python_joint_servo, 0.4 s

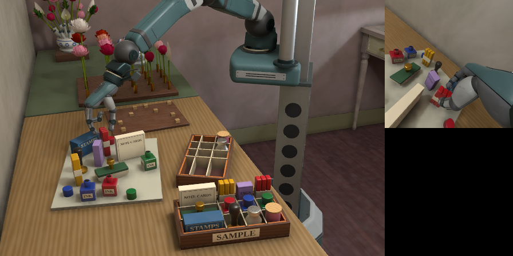R joints -59 57 63 22 21, 431 661 95, -15 16 -98, 74 67 0, 19, tips 15 23 124, 16 70 125, 7 44 74. Torso joints 618. Base. Camera -133 1672 637, 25 -86 -44, -96 -26 -2
arm.servo_j([-1.025, 0.990, 1.095, 0.379, 0.359])
arm.gripper.move(0.019)
arm.move_thumb(0.015, 0.023, 0.124)
arm.move_index(0.016, 0.070, 0.125)
arm.move_middle(0.007, 0.044, 0.074)
torso.move(0.618)
base.move(0.000, 0.000, 0.000)

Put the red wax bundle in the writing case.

arm.servo_j([-1.026, 0.998, 1.091, 0.376, 0.359])
arm.gripper.move(0.011)
arm.move_thumb(0.015, 0.029, 0.124)
arm.move_index(0.015, 0.066, 0.125)
arm.move_middle(0.007, 0.043, 0.074)
